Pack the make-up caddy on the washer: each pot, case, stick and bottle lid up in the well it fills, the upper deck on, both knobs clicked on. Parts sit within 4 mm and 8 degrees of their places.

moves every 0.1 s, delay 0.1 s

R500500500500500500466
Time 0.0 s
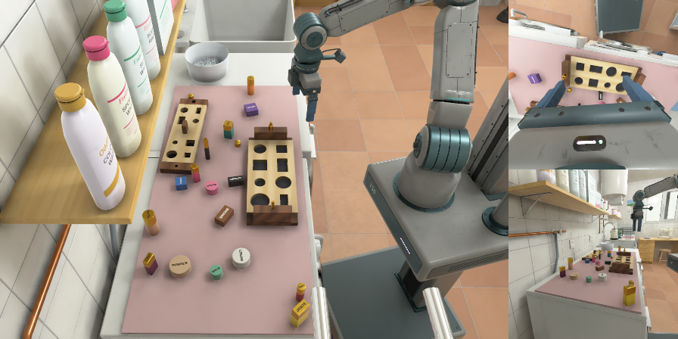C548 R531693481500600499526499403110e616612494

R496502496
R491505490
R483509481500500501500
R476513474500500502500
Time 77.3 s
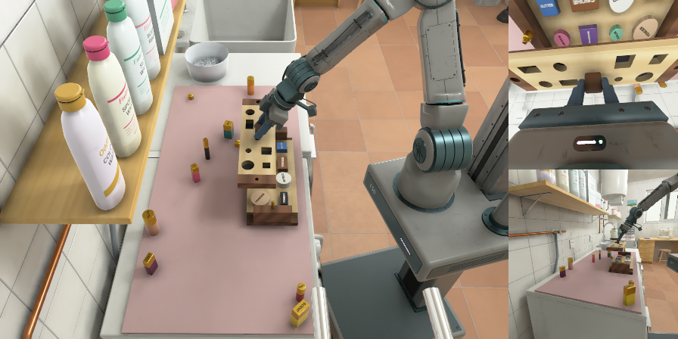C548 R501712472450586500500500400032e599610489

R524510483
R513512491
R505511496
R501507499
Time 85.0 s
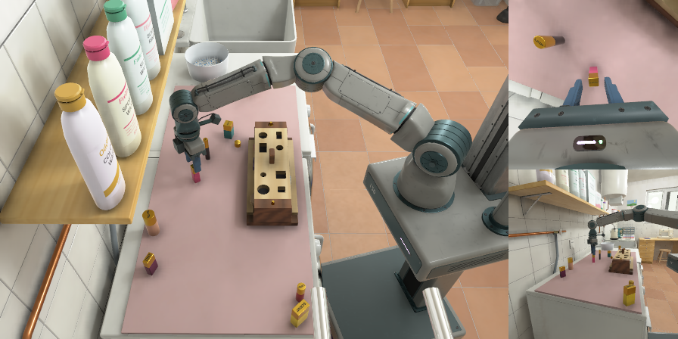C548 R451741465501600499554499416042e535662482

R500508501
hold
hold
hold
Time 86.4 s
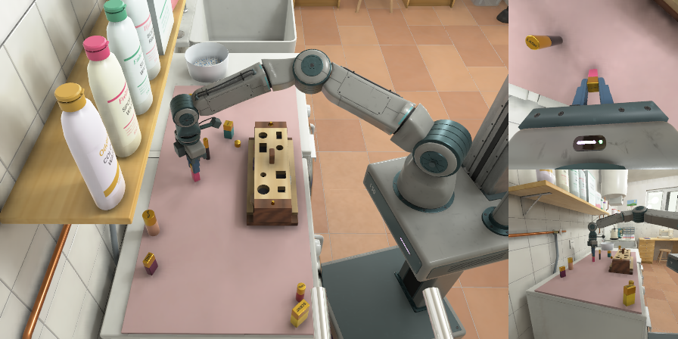C548 R451743465501600499554499416019e535663482

R526468489500506500500
R537468484500509500500
R545473482499511500500
R549478480499512499500
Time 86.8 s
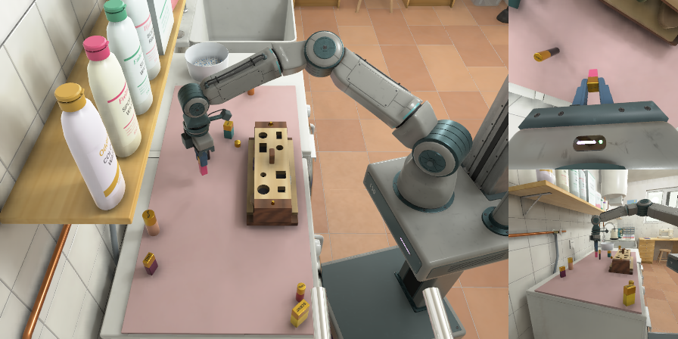C548 R460731461500600500547500412019e543650486

R551483479499513499500
R551486478500513499500e532460499
R552487479500513499500
R552487479499513499500
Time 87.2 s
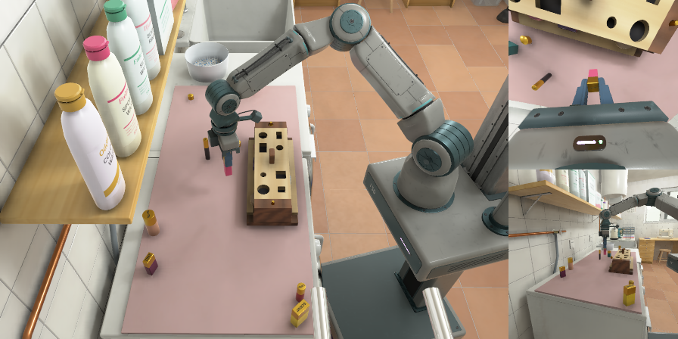C548 R480723453500600500532500405019e556634489

R552488479499513499500
R551488479499513499500
R548490479500512499500
R544492481500511500500
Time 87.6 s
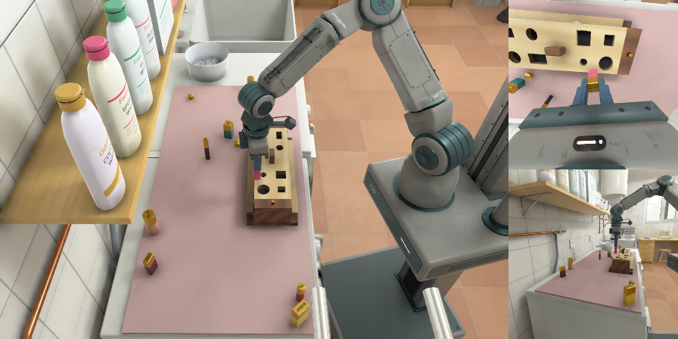C548 R501717445501600500514499401019e570619485

R533500486500508500500
R523507491499506500500
R511510495499503499500
R504509498
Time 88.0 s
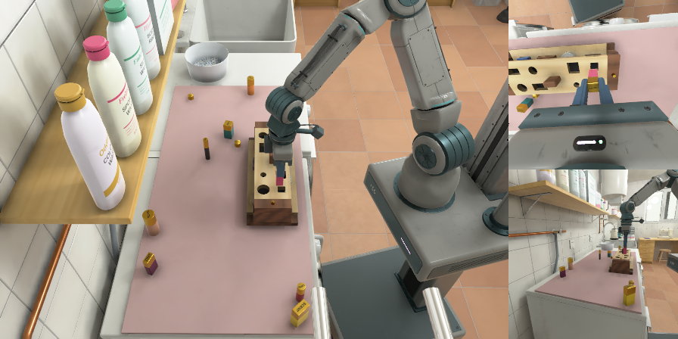C548 R516717439500600500502500400019e579611480

R500506499
R500504500
R500501500
R500500500
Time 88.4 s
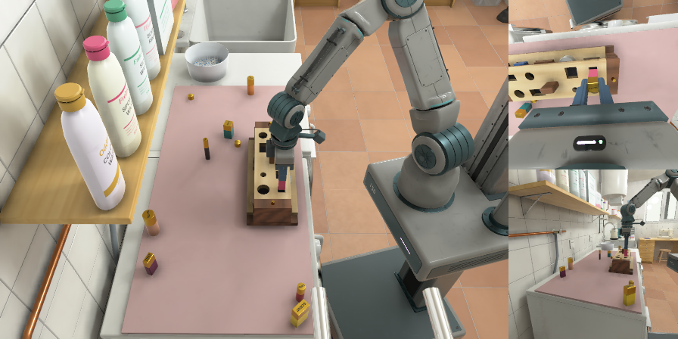C548 R517719439501600499501499400019e578612480

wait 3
R500501500
R500503500
R500504500
R500505500
